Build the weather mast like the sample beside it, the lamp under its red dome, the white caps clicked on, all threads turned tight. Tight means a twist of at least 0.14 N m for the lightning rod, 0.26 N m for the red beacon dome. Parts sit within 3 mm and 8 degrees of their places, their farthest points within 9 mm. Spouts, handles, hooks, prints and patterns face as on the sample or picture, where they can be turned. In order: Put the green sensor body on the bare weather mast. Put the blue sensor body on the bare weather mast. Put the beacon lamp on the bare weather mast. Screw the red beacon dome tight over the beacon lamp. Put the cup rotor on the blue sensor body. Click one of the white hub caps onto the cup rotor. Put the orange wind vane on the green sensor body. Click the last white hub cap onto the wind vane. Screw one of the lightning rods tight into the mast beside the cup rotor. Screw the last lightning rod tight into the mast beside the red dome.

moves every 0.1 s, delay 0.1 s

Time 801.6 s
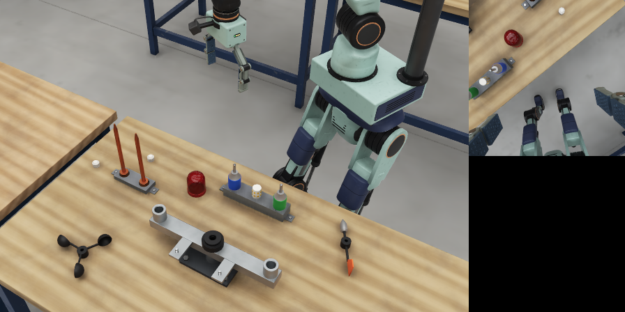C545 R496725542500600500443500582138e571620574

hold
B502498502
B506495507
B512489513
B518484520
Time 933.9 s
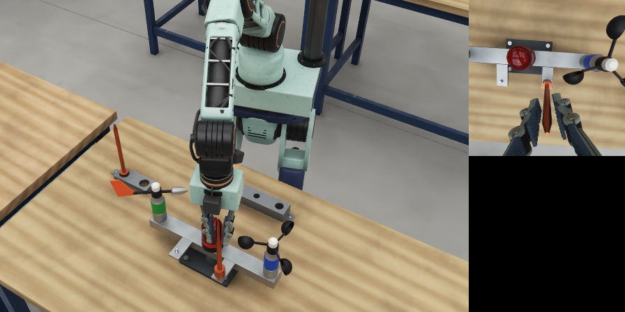C545 R492741423500600500598500479015e499649509

hold
hold
hold
R500500500500506500500
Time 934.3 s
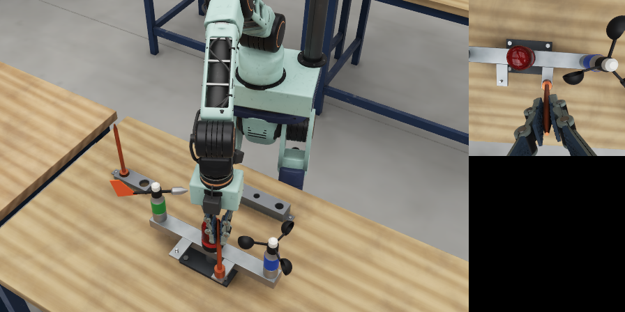C545 R492741423500600500598500479010e499649509

R500500500500520500500
R500500500500535500500
R500500500500547500500
R500500500500552500500
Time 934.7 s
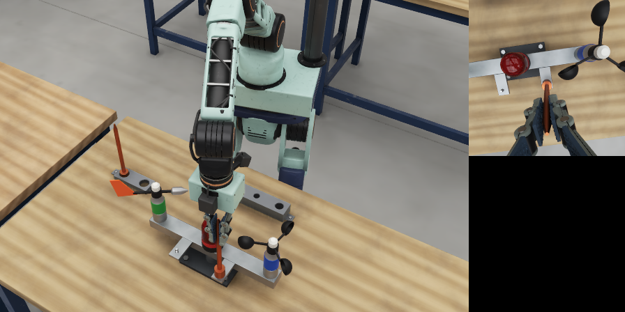C545 R492741423500600500583500444010e502648508

R500500500500555500500
R500500500500555500500
R500500500500555500500
R500500500500556500500
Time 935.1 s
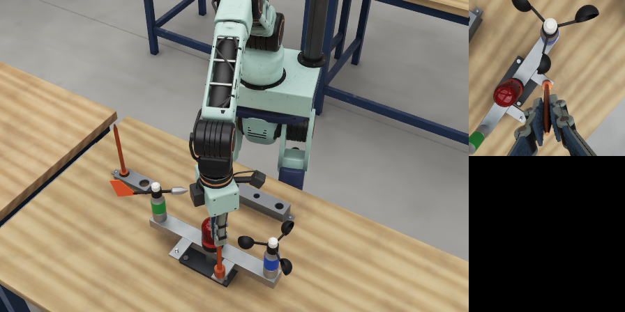C545 R492741423500600500515500401010e507648508

R500501500500555500500
R500501500501555500500
R500501500501554500500
R500501501501555500500e515501497
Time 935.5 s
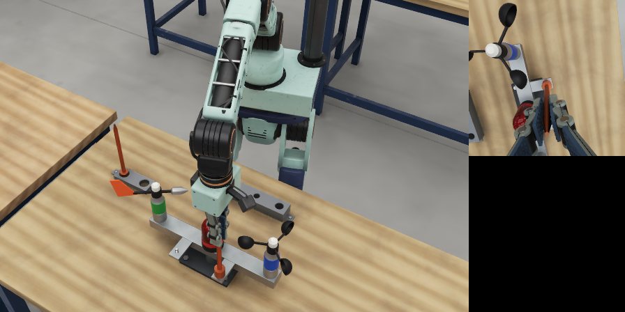C545 R492741423500600500436500423010e511648507

R500501501500555500500
R500501501501555500500
R500501500501555500500
R500501501501555500500
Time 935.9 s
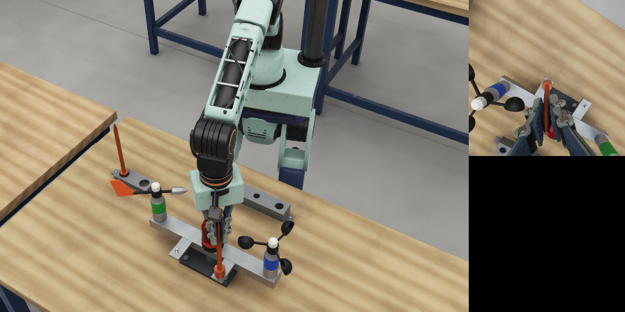C545 R492741423500600499400500496010e517648505

R500501501501555500500
R500501501501555500500
R500501501501555500500
R500502501501555500500
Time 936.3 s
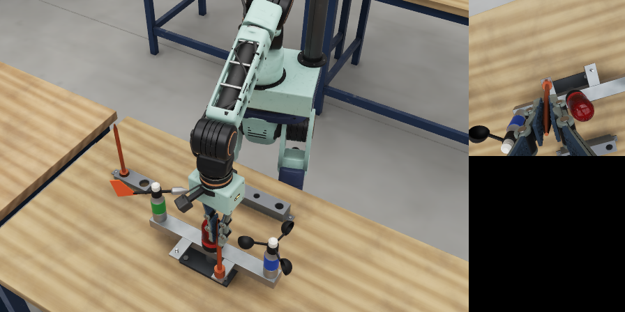C545 R492741423500600500429500571010e521650504

R500502501501556500500e514506496
R500502501501556500500
R500502501501555500500
R500502501501555500500
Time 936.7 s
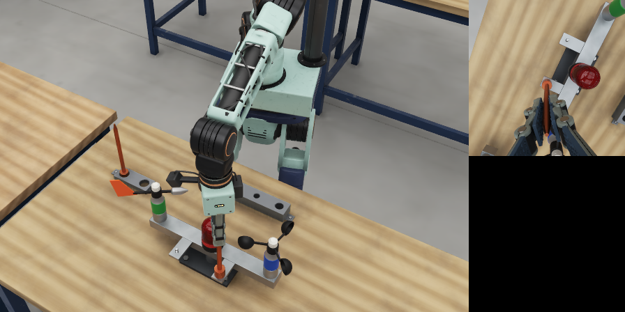C545 R492741423500600500506500600010e527652502

R500502501501555500500
R500502501501556500500
R500502500501556500500e513510495
R500502500501555500500
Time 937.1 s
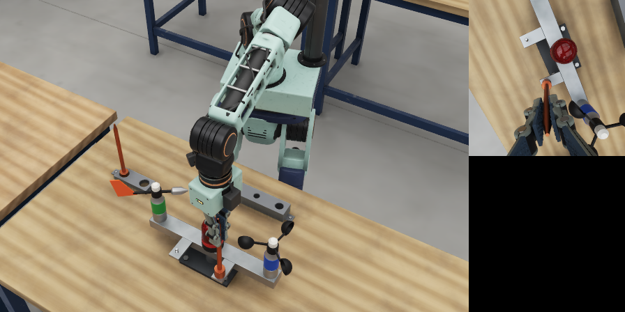C545 R492741423500600499578501563010e531655501

R500502500501555500500
R500502500501552500500
R500502500501546500500
R500502500501534500500
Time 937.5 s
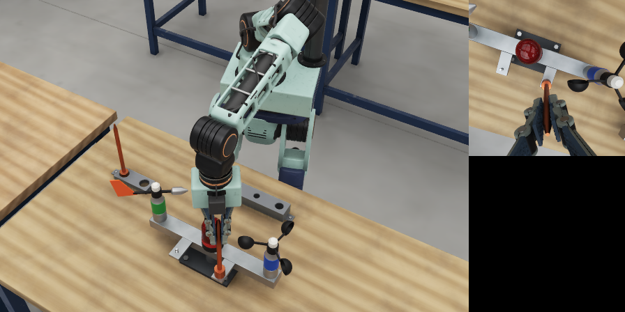C545 R492741423499600499599500488010e536658499

R499502500501517499500
hold
R500502500500500500500
R500502501500500500500
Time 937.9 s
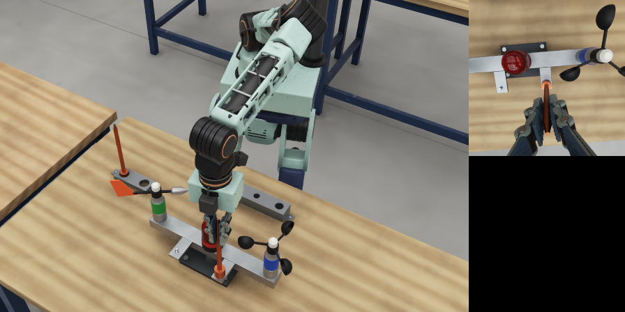C545 R492741423500600500594500466010e536659499

hold
R499502500500499500512
hold
hold
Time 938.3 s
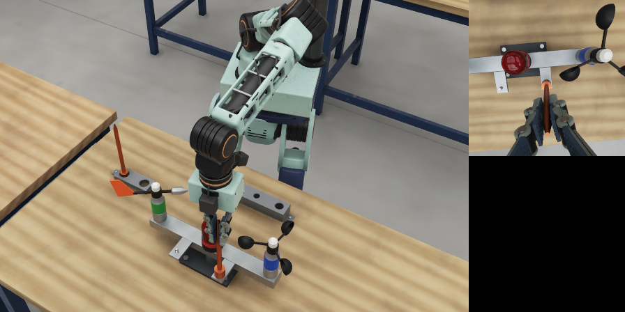C545 R492742423499600499594500466015e536659499

hold
R500500500500494500500
R500500500500480500500
R500500500500465500500
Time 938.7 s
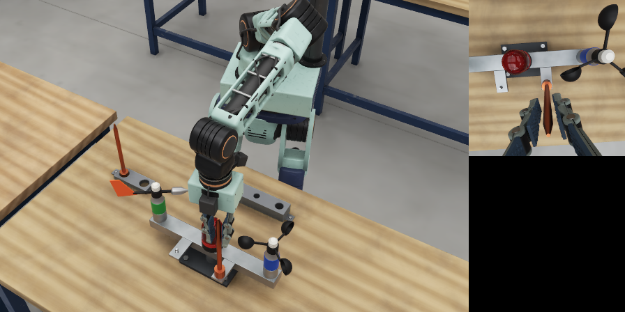C545 R492742423500600500596500473022e535658499

R500500500500454500500e494495502
R501500500499448500500
R501500500499444500500
R500499500500445500500
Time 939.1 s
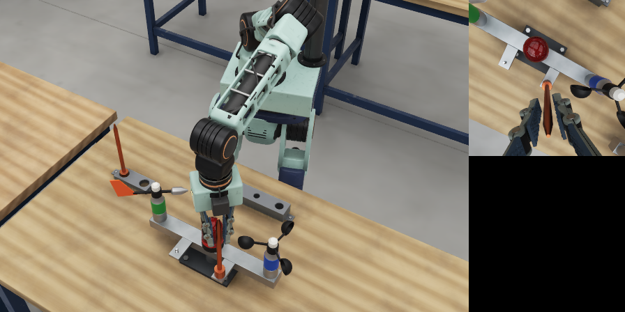C545 R492742423500600499590501543022e532655501

R500499500500445500500
R500500500499445500500
R500500500499444500500
R500500500500444500500e491496502
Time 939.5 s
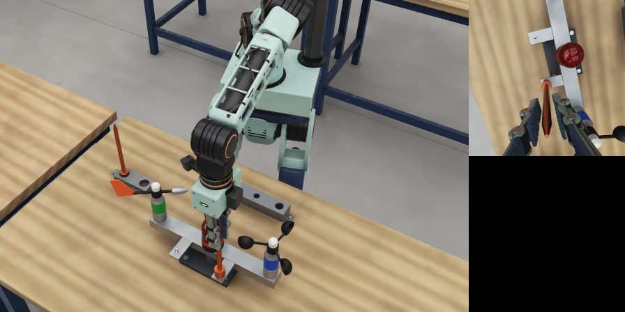C545 R492742423500600499529501596022e527652503

R500500500500445500500
R500500500500446500500
R499499501500445500500
R500500500500445500500
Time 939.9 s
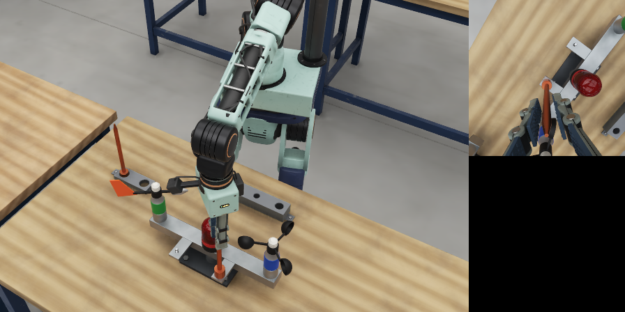C545 R492742423500600500448500586022e522650504

R501500499499445500500
R500499500499445500500
R499499501500444500500
R500500500500444500500
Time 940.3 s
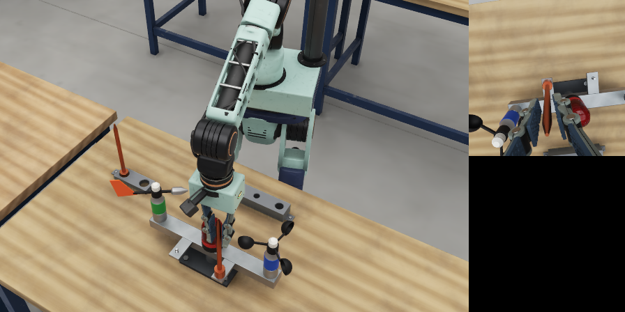C545 R492742423500600499402500518022e517648505

R501500499500445500500e492500502
R500500500500445500500
R500500500500445500500
R500500500500446500500
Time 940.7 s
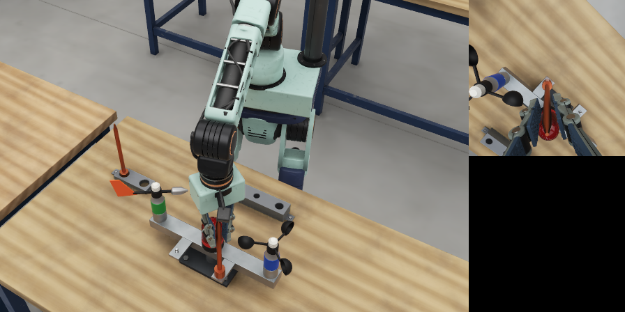C545 R492742423500600500420500439022e512648506

R500500500500445500500
R500500500500444500500
R500499500499445500500
R500500500499445500500
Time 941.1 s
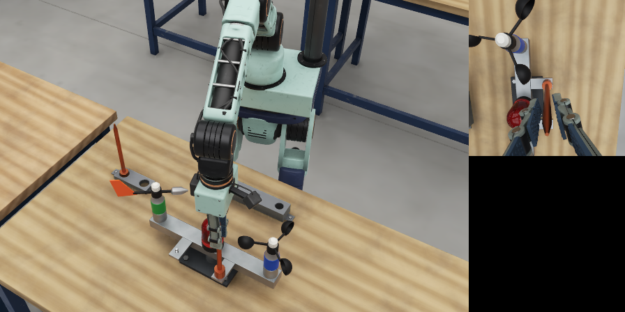C545 R492742423500600500492500400022e507648508

R500500500500445500500
R500501500500444500500
R500500500500446500500
R500499500500448500500e493501501
